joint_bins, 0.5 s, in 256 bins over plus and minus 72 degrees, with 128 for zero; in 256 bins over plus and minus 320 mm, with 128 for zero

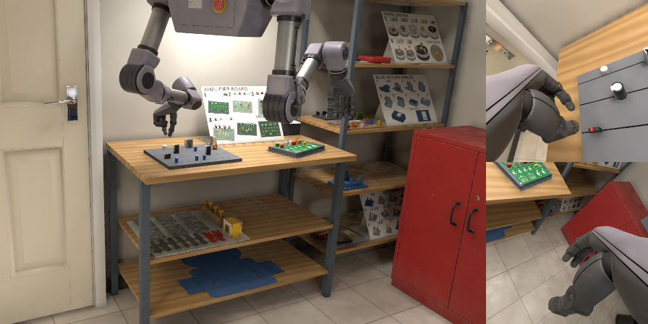R joints -15 3 140 -1 -100 0, 312 -289 283, -21 -6 -98, 98 0 -21, 60, tips 15 9 125, 24 84 126, 5 84 125, -14 85 122, -36 84 110. L joints -35 1 112 -37 -77 93, 198 377 127, 0 0 -100, -10 -99 0, 6, tips 15 -31 125, 22 -62 125, 5 -43 74, -11 -40 66, -27 -38 60. Torso joints 659. Base. Camera -1295 -878 564, 83 49 -27, 52 -85 6

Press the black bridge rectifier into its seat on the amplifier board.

128 129 128 129 128 129 160 128 128 128 128 128 128 128 128 128 128 128 128 128 128 128 128 128 128 128 128 128 16 128 128 128 128 128 128 128 128 128 128 128 128 128 128 128 128 126 125 131
